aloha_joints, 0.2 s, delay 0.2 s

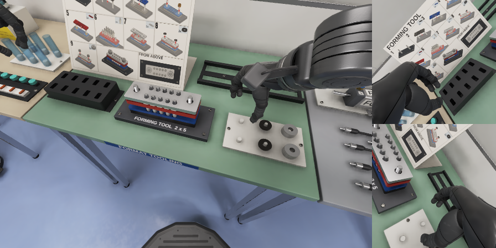R joints 145 50 -121 132 79 -59 69, 434 -142 89, 0 0 -100, 96 29 0, 68, tips 15 5 124, 24 88 125, 7 88 125, -10 41 66, -21 39 60. L joints 125 73 -91 88 108 -73 -15, 530 392 181, 7 -4 -100, -84 53 -8, 18, tips 15 -30 125, 24 -63 126, 6 -63 125, -10 -40 66, -21 -39 60. Torso joints 176. Camera 159 1 396, 58 0 -82, 0 -100 0
[2.190, 1.268, -1.588, 1.542, 1.877, -1.277, -0.253, 0.19, 0.015, -0.030, 0.125, 0.024, -0.063, 0.126, 0.006, -0.063, 0.125, -0.010, -0.040, 0.066, -0.021, -0.039, 0.060, 2.525, 0.871, -2.108, 2.305, 1.385, -1.025, 1.201, 0.71, 0.015, 0.005, 0.124, 0.024, 0.088, 0.125, 0.007, 0.088, 0.125, -0.010, 0.041, 0.066, -0.021, 0.039, 0.060, 0.176]

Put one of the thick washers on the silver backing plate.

[2.189, 1.267, -1.588, 1.540, 1.877, -1.277, -0.255, 0.19, 0.015, -0.030, 0.124, 0.024, -0.063, 0.126, 0.007, -0.064, 0.125, -0.010, -0.040, 0.066, -0.021, -0.039, 0.060, 2.449, 1.196, -2.147, 2.340, 1.392, -0.950, 0.738, 0.70, 0.015, 0.005, 0.124, 0.024, 0.088, 0.125, 0.007, 0.088, 0.125, -0.010, 0.041, 0.066, -0.021, 0.039, 0.060, 0.175]
